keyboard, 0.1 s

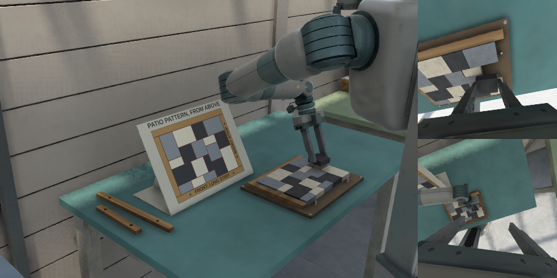R 497 270 1554, 0 100 0, 94 0 35, 128. L 409 672 1489, 26 91 -31, 75 1 66, 57. Base. Camera 1628, 0 38 93, 100 -1 0

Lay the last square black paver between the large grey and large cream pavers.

L> d3 f4 w6 q1 x10
